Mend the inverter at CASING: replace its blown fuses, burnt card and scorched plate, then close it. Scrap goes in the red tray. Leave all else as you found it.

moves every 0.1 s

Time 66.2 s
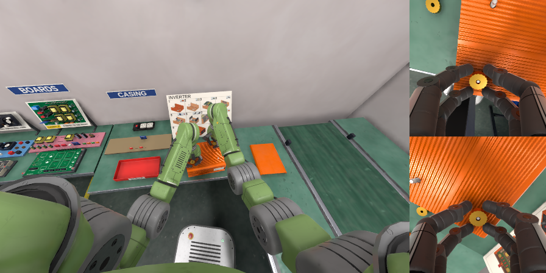C552 R513675370500600500437500577013t519485647i518514647m482514647r482486646e532625296 L481675339500600500597500524013t519515646i518486646m482486646r482514646e456623266 E507552

R500498499500555500500t500502500i500499500m500499500r500501500e500498501 L500499500501555500500i500501500m500501500e500498501
R500500499500555501500t500506500i500495500m500495500r500504500e500500500 L500500499500555500500t500496500i500505500m500505500r500496500e500501501
R501499499500555501500 L500499499500554500500
R501499498500547500500t500506500i500495500m500495500r500505500 L500499499500546500500t500496500i500505500m500505500r500496500
R500499499500535500500t500506500i500495500m500494500r500505500 L500499498500535500500t500496500i500505500m500505500r500496500
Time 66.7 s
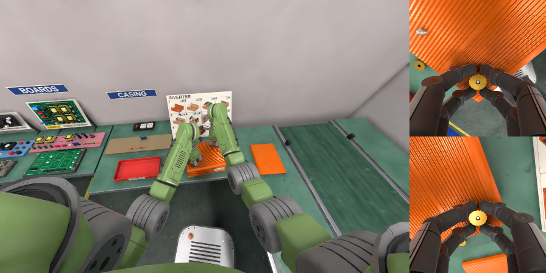C552 R512675369500600500526500597001t519492647i518509647m482509647r482490646e532625296 L481675339500600500576500436003t519510646i518491647m482491647r482510646e456622266 E507552

R500499499500520500500t500501499i500495500m500494500r500505500 L500500498500521500500t500496500i500505500m500505500r500496500
Ri500495500r500505500 Lt500496500m500504500r500496500
Rt500506498i500493497m500494497r500506498 Lt500496500i500503500r500495500
R501500499500500500500t500511496i500489494m500489494r500511494 Lt500496498i500508496m500507496r500493497
Rt500513495i500487493m500486492r500513493 Lt500492497i500514494m500513494r500488495
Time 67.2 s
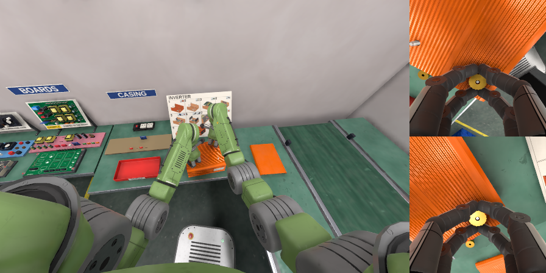C552 R512676370500600499538501593000t519495647i518506647m482505646r482494646e532626296 L481676339500600500568500427000t519506646i518494647m482494647r482507647e456621266 E507552

Rt500513494i500484492m500484492r500515492
R500499498501492500500t500512494m500485492 L501499499500492500500r500489495
R500499498501481500500 L501499499500481500500t499492496i500514493m500514494r500487494
R500499499500467500500i500483491m500485492r500515492 L500499499500467500500t499490495i500516492m500516492r500485493
R501499499500454500500t500512494m500484492r500516492 L500499499500454500500t500489494i500518491m500518491r500484492
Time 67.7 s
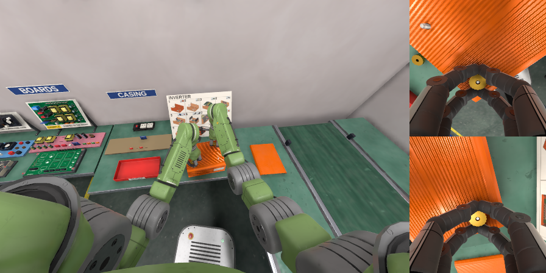C552 R512676370500600500501500600000t519496646i518507647m482505646r482494646e532625296 L481676339500600500590500457000t518506647i518495647m482495647r482506646e456622266 E507552

R501499499500448500500t500513493i500481490m500483491r500518491 L500499499500448500500t500488494m500519490r500483491
R500499499500446500500t500515492i500479488m500480489r500520489 L500499499500446500500t500487493i500520489m500521489r500481490
R500499499500446500500t499516491i500477487m500479488r500521488 L500499499500446500500t500485492i500522487m500523487r500479488
R501499498500446500500 L501499498500446500500i500524486m500524486r500478487
R501498498500446500500 L501499499500446501500t500485492
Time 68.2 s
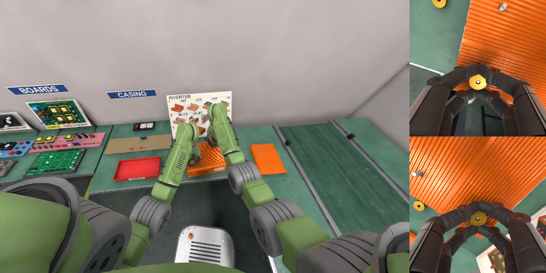C552 R512676369500600500416500554000t518496646i518507646m482504646r482494646e532624295 L481676339500600500585500553000t519506646i518496647m482495647r482506646e456627267 E507552

R500499499500446500500t500515492 L501499499500446501500
R500499499500446500500 L500499499500446500500r500478488
R501498499500446500500 L500499499500446500500
R501499499500446500500 L500499499500446500500
R500499499500445500500 L500499499500446500500
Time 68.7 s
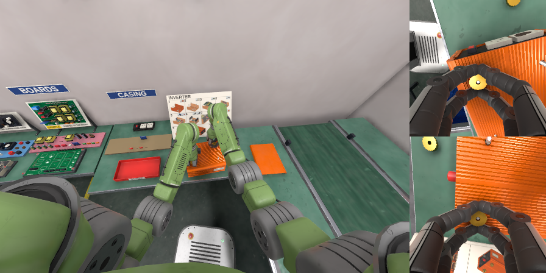C552 R512676370500600499410500457000t519496646i518507646m482504646r482494646e532622295 L481675339500600500499500600000t519506646i518496647m482495647r482505646e456632268 E507552

R500499498501445500500 L500499499500446500500
R501499499501446500500 L500499499500446501500
R501499499500446500500 L500499499500446501500e501504504
R501499499500446500500 L500499499500446500500
R500499499500446500500 L500499499500446500500
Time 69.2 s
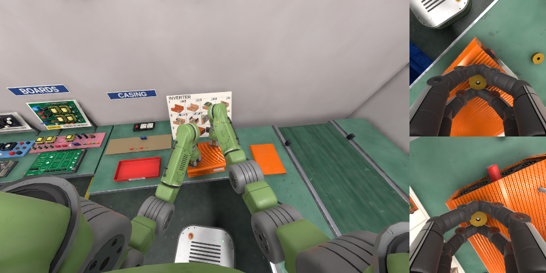C552 R512676370500600500490500401000t519496646i518507646m482504646r482494646e532620295 L481676339500600500414500551000t519506646i518496647m482495647r482505646e457637269 E507552

R500499498500446500500 L500499499500446500500
R501499498500446500500 L500499499500446500500
R501499498500446500500 L500499499500446500500
R501499499501446500500 L500499499500446500500
R501499499501446500500 L500499498500446500500
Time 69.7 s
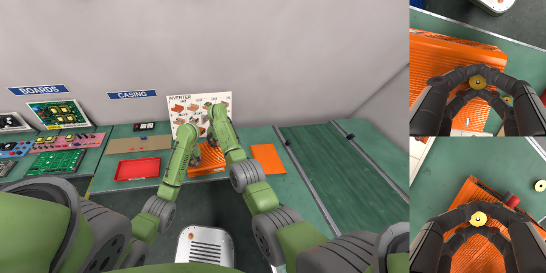C552 R512676370500600500579500439000t519496646i518506646m482504646r482494646e532617295 L481676339500600500411500454000t519506646i518496647m482495647r482505646e457641271 E507552

R501499499500446500500 L500499498500446500500
R501499499500445500500 L500499499500446500500
R501498499500446500500 L500499499500446500500
R501499499500446500500 L500499498500446500500
R500499499500452500500t500512494i500482490m500483491r500517491 L500499498500452500500t499488493i500519489m500519489r500482490
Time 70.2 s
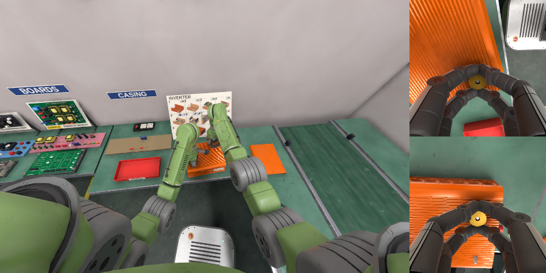C552 R512676370500600500594500535000t519496646i518506646m482504646r482494646e532613295 L481676339500600500492500400000t519506646i518496647m482495647r482505646e457641271 E507552

R501499499500461500500t500502498i500493496m500495497r500506497 L500499499500461500500t499497497i500506495m500506495r500494496
R501499499500473500500t500492500i500505499m500507500r500495500 L501500499500474500500t499506500i500493499m500494499r500506500
R500499499500486500500t500490501i500507501m500510501r500493501 L500499499500486500500t500508501i500490501m500491501r500509501
R500499498500502501500i500507501 L500499499501502500500m500493501
R500499498500517501500r500495501 L500499499501517500500i500493502m500495501
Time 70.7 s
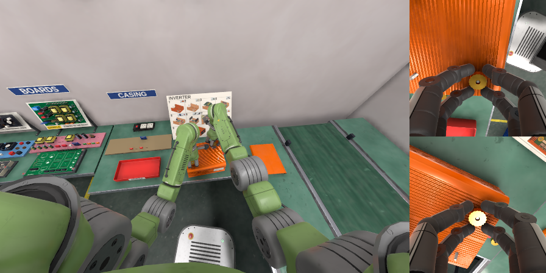C552 R513676369500600500581500558010t519487647i518513647m482513647r482487647e532612295 L481676339500600500518500402011t519514647i518487647m482487647r482513647e457641271 E507552

R500499499500533500500r500498500 L501499498500533500500t500501500i500498500
R500499499500547500500 L501499498500547500500
R501499499500553500500 L500499499500553500500
R501500498500555500500 L500500499500555500500
R500499499500555500500 L500500499500555500500
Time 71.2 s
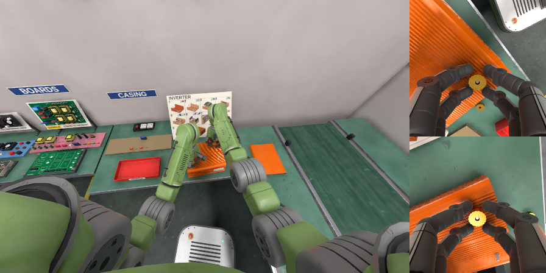C552 R513676370500600500596500471012t519486647i518514647m482514647r482486647e532615295 L481676339500600500433500426012t519514647i518486647m482486647r482514647e457638269 E507552

R500499499500555500500 L500499499500555500500
R500499499500555499500 L500499499500555500500
R500500498500555500500 L500499499500554500500
R500499499500555500500 L500500499500554500500
R501499499500555500500 L501499499501555500500
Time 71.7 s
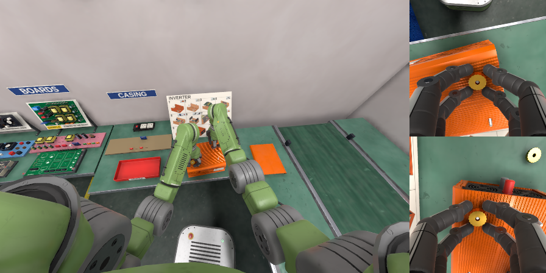C552 R512676370500600500524500403012t519486647i518514647m482514647r482486647e532619295 L481676339500600500402500519012t519514647i518486647m482486647r482514647e456634268 E507552

R501499499500555500500 L501499499501555500500
R500500498500555500500 L500499499500555500500
R500499499500555500500 L500499499500555500500
R500499499500555500500 L500500499500555500500
R501499499500556500500 L500500499500555500500
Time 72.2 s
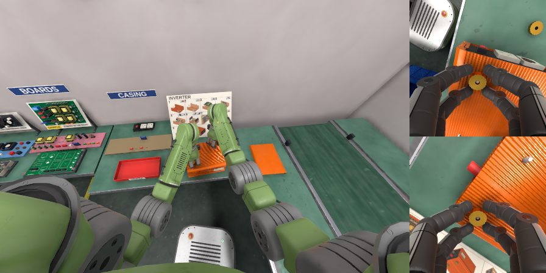C552 R512676370500600500429500430012t519486647i518514647m482514647r482486647e532622295 L481676339500600500467501594012t519514647i518486647m482486647r482514647e456629267 E507552

R501499499500556500500 L500499498501555500500
R500499499500555500500 L500499498501555500500
R500499498500555500500 L501499499500555500500
R500499498500555500500 L501499499500555500500
R501499499500555500500 L501499499500555500500
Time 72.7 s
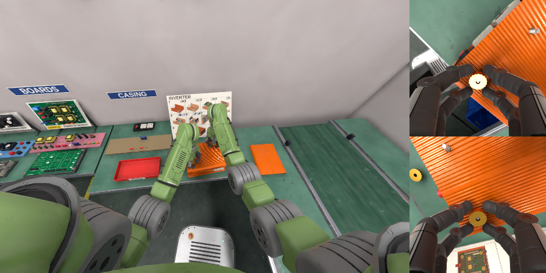C552 R512676370500600500404500526012t519486647i518514647m482514647r482486647e532624295 L481676339500600500565500576012t519514647i518486647m482486647r482514647e456624267 E507552

R501499499500555500500 L500500499501555500500
R501500499500555500500 L500499499501555500500e500501500
R500499499500555500500e500502502 L500499499500555500500
R500499499500555500500t500502500i500498500m500499500r500501500e500496501 L500499499500555500500t500499500i500501500m500502500r500499500e501502502
R500498500501555500500t500506500i500495500m500495500r500505500e500494502 L500498499500555500500t500495500i500505500m500506500r500495500e500505502
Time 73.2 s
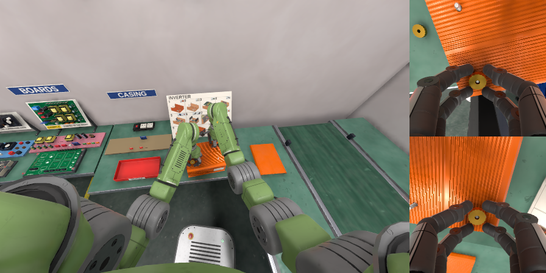C552 R513675370500600500474500596010t519487647i518513647m482514647r482486647e532624296 L481675339500600500599500483011t519514647i518486647m482486647r482514647e456622266 E507552

R500501498500555500500i500495500 L500501498500555500500
R500499499500546500500t500506500i500494500m500495500r500505500 L501499499500547500500t500495500i500505500m500506500r500494500
R501499498500535500500t500505500i500494500m500495500r500505500 L500500499500535500500t500495500i500505500m500506500r500494500
R501499498501520500500i500495500m500495500r500505500 L500500499500520500500t500495500i500505500r500495500
R501499499501508500500t500506497i500493497m500493497r500506497 Lt500497499i500504498m500505498r500496498
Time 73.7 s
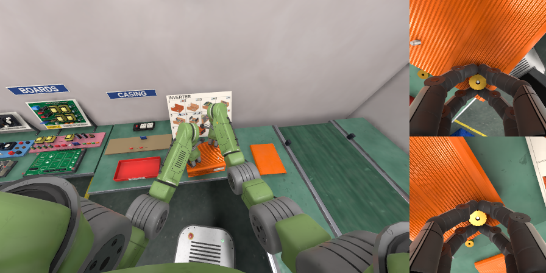C552 R512675370500600500537500593000t519494648i518507648m482507647r482493647e532625296 L481675339500600500568500427000t519507647i518493647m482493648r482507647e456621266 E507552

Rt500511495i500485493m500487494r500513494 L500499498500501500500t500491496i500513494m500514494r500487494
Rt500510495i500487493 Lt500490495i500514493m500515493r500486493
R500499499500499500500i500487494 Lt500492496i500512495m500513494r500487494
R500499498500491500500t499509495i500486493m500486493r500515493 L501499499500492500500t500490496i500514494m500515493r500485494
R501499498500481500500t499510495i500484492m500484492r500517492 L501499499500481500500t500489495i500516493m500517492r500483492
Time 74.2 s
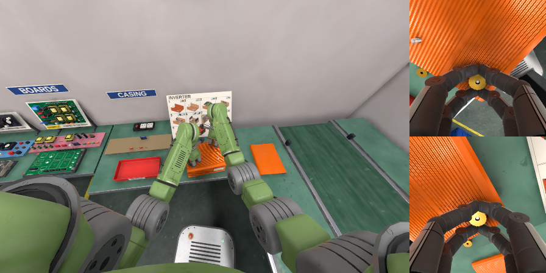C552 R512675370500600500529500596000t519498646i518505646m482505646r482494646e532625296 L481675339500600500574500433000t519505647i518494646m482495647r482506647e456621266 E507552

R501499499500467500500 L500499499500467500500i500517492m500518491r500483491
R501499499500454500500t500510495r500516492 L500499499501454500500t500489494r500483491
R501499499500448500500t500510495m500484492r500517492 L500499499501448500500t500487493i500518490m500520489r500481490
R501499499500446500500t500512494i500481490m500482490r500519490 L501499499500446500500t499486493i500520489m500522488r500479489
R501499499500446500500t499514493i500478488m500479489r500521489 L501499499500446500500t499484491i500522487m500524486r500477487
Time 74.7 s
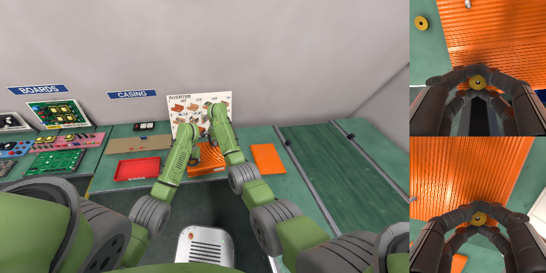C552 R512675370500600500444500583000t519498646i518505647m482505646r482494646e532624296 L481675339500600500599500516000t519505646i518495646m482495647r482505646e456626267 E507552

R501499499500446500500i500477487m500478488r500523488 L500499499500446500500
R501499499500446500500 L500499499500446500500
R501499499500446500500 L501499499500446500500
R501499499500445500500t500514492 L501499499500446500500
R500499499500446500500e500499501 L500499499500446500500t500484492e501504503
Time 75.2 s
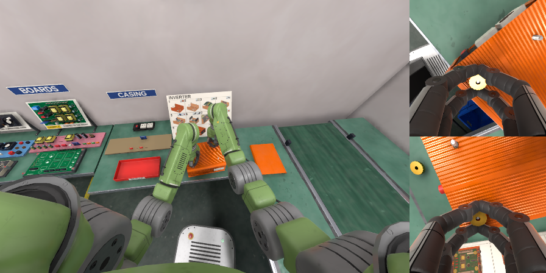C552 R513675370500600500400500496000t519498646i518506647m482505646r482495646e532622295 L481675339500600500539500592000t518505646i518495646m482495647r482505646e456631268 E507552

R500499499500446500500 L500499499500446500500
R500499499500446500500 L500499499500446500500
R500499499500446500500 L501499499500446500500
R500499498500446500500 L500499499499446500500
R500499498500445500500i500475486 L500499499499446500500
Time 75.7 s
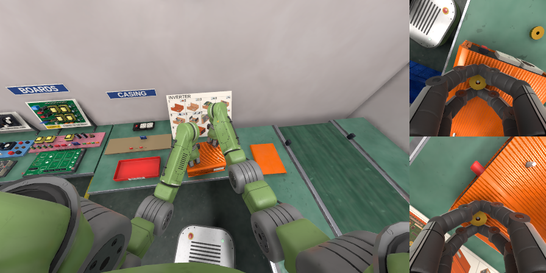C552 R512675370500600500451500413000t519498646i518507647m482505646r482494646e532620295 L481675339500600500442500581000t519505646i518495646m482495647r482505646e457634269 E507552

R500500499500446500500 L500499499500446500500e501504504
R501499498500446500500e500496501 L500499499500446500500e500500501
R501499498501446500500 L500500499500446500500e500499502
R501500498501446500500r500523487 L500499499500446500500
R501499498500446500500 L500499498500446500500
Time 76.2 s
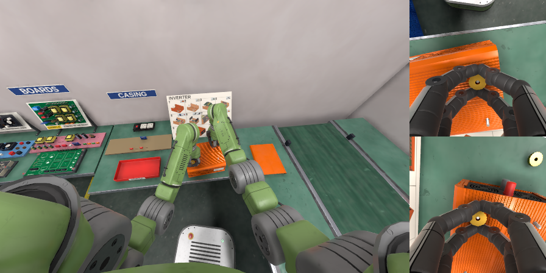C552 R512676370500600500549500413000t519498646i518508648m482505646r482494646e532619295 L481676339500600500400500493000t519505646i518495646m482495647r482505646e457637269 E507552

R501499499500446500500 L500499499500446500500
R501499499500446500500 L500500499500446500500
R501499499500446500500 L500499498500446500500
R500499499500446500500 L500499499500446500500
R501499499500446500500 L501500499500446500500
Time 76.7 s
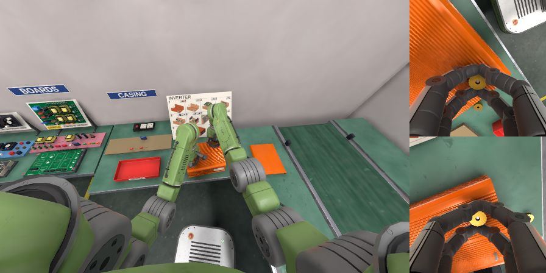C552 R512676370500600500600500496000t519498646i518508648m482505646r482494646e532615295 L481676339500600500454500411000t519505646i518495646m482495647r482505646e457641271 E507552

R501499499500446500500 L500499499500446500500
R500499499500452500500t499511494i500478488m500483490r500518490 L500499499500452500500t500488493i500518490m500520489r500481490
R500499499500461501500t499500498i500491494m500495496r500506496 L500500499500461500500t500497497i500506496m500507495r500494496
R500499499500473501500t499490500i500503498m500507500r500494499 L500499499500474500500t500507500i500494500m500494499r500506500
R500499499500486500500t500489501i500506499m500509501r500492500 L500499498500486500500t499508500i500491501m500492500r500509500
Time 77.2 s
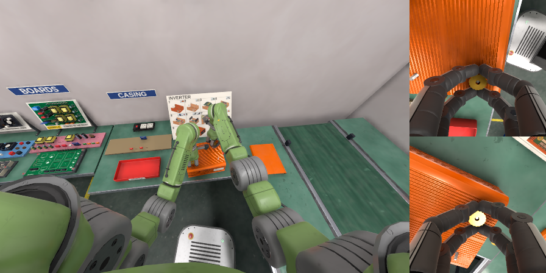C552 R512676370500600500578500562000t519493645i518509646m482508645r482492645e532612295 L481676339500600500523500403000t519509646i518493645m482492646r482507646e457641271 E507552

R500499498500502500500i500506500r500493501 L500499498500502500500
R500499498501517500500t500495501r500494501 L500499499500517500500i500493501r500507500
R501499499501533500500r500498500 L500499499500533500500i500497500r500503500
R500499499500547500500r500499500 L501500499500547500500
R500499499500554500500 L501499499500553500500
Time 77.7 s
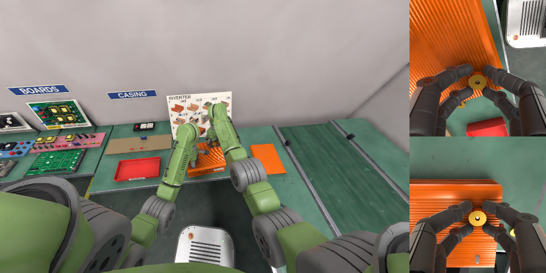C552 R512676370500600500599500512012t519485647i518514646m482514647r482486646e532614295 L481676339500600500469500405013t518514646i518486646m482486647r482515646e457639270 E507552

R500499499500554500500 L500499499500554500500
R501500499500555500500 L500499499500555500500
R501500499500555500500 L500500499500555500500
R500499498500555500500 L500500499500555500500
R500499498500555500500 L500499499500555500500
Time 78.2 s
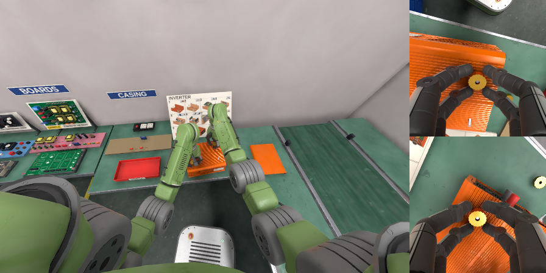C552 R512676370500600500561500421013t519485647i518514646m482514647r482486646e532618295 L481676339500600500402500478013t518514646i518486646m482486647r482515646e457635269 E507552

R500499499500555500500 L501499498500555500500
R500499499500555500500 L501499499500555500500
R501499499500555500500 L500499499500555500500
R501499499500555500500 L500499499500555500500
R500499499500555500500 L500500499500555500500
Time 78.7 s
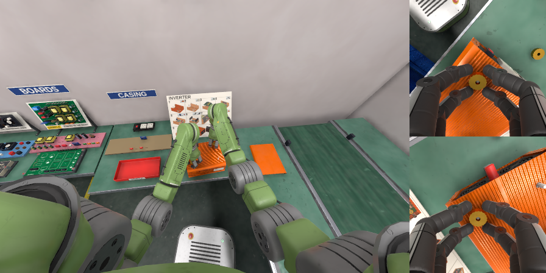C552 R513676370500600500463500407013t519485647i518514646m482514647r482486646e532621295 L481676339500600500432500573013t518514646i518486646m482486647r482515646e456631268 E507552

R500500498500556500500 L500500499500555500500
R500500499500556500500 L500499499500555500500
R500499499500555500500 L501499498501555500500
R501498499500555500500 L501499499501555500500
R501499499500555500500 L500499499500555500500
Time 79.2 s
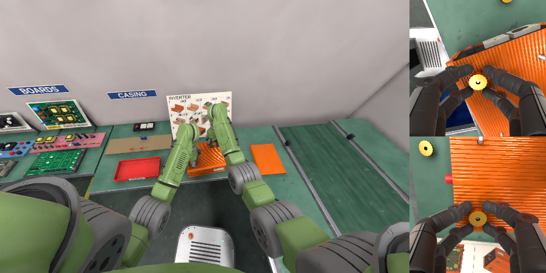C552 R513676370500600500401500485013t519485647i518514646m482514647r482486646e532623295 L481676339500600500528500596013t518514646i518486646m482486647r482515646e456626267 E507552

R500499499500555500500 L500499499500555500500
R500499499500555500500 L500499499500555500500
R501500498500555500500 L500499499500555500500e500497501
R501499499500555500500e500502501 L500499499500555500500e500502501
R500499499500555500500 L500499499500555500500
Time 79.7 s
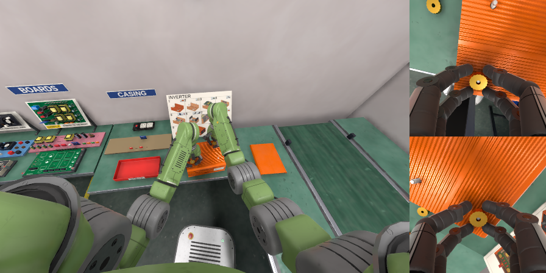C552 R513675370500600500437500578013t519485647i518514646m482514647r482486646e532625296 L481675339500600500597500524013t518514646i518486646m482486647r482515646e456623266 E507552

R500498500501555500500t500501500i500499500m500499500e500497502 L501499499500555500500m500502500e500500501
R500500498500555500500t500505500i500496500m500495500r500504500 L501500498500555500500t500496500i500504500m500505500r500496500
R500499498500555500500e500499501 L500499499500555499500e500500501
R501499499500546500500t500505500i500495500m500495500r500504500 L500500499500546500500t500496500i500504500m500506499r500496500
R501500498500534500500t500505500i500495500m500494500r500504500 L500500499500534500500t500496500i500505500m500506499r500496500
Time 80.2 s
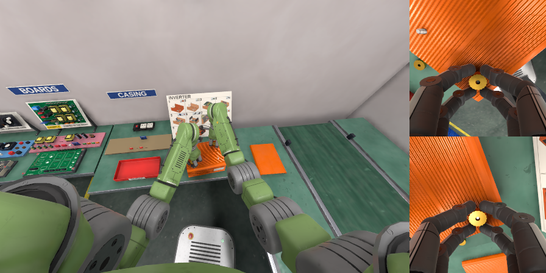C552 R513675370500600499526501597002t519491647i518509646m482509647r482490646e532625296 L481675339500600500577500436004t518510646i518489646m482492646r482511646e456622266 E507552

R501499499501521500500t500505500i500495500r500504500 L501499499500521500500t500496500m500505500r500496500
Rt500504500i500495500m500496500r500504500 Lt500496500i500505500r500496500
Rr500505500 L500499499t500496500i500504500r500496500
Rt500505498i500493497m500492497r500506498 Lt500499500i500503499m500503499r500498499
Rt500509496i500488494m500487494r500511495 Lt500492496i500512494m500513494r500489495
R500500499500492500500 L500500499500492500500t500488494i500518491m500518491r500483492
